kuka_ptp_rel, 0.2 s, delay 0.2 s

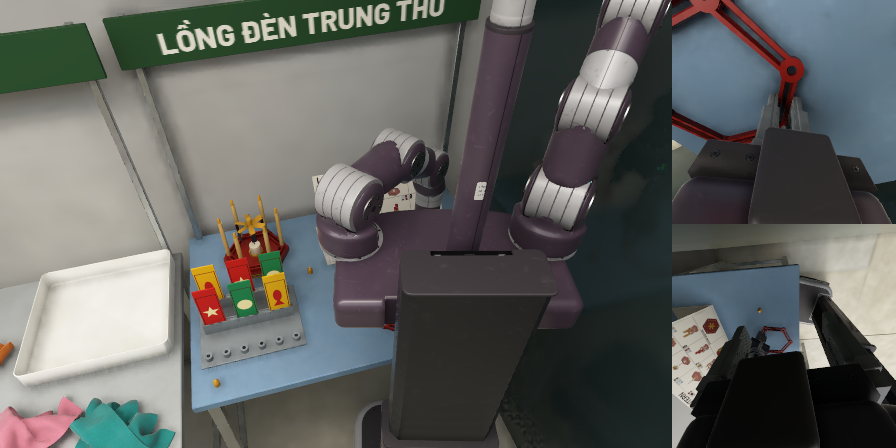R joints 32 16 10 142 1 11 36, 260 -312 383, 0 0 -100, -93 -38 0, 94. L joints -37 89 27 64 28 0 76, 314 -4 -7, 0 0 -100, 92 -40 0, 16. Torso joints 963. Base. Camera -590 164 1140, 72 6 -69, 4 -100 -5

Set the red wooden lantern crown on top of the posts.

R: PTP_REL {A1 -0.02, A2 -0.08, A3 0.02, A4 0.11, A5 -0.01, A6 -0.08, A7 0.03}
L: PTP_REL {A1 0.40, A2 -7.68, A3 7.35, A4 0.30, A5 -0.43, A6 -0.02, A7 -0.46}
L: GRIP(0.0)
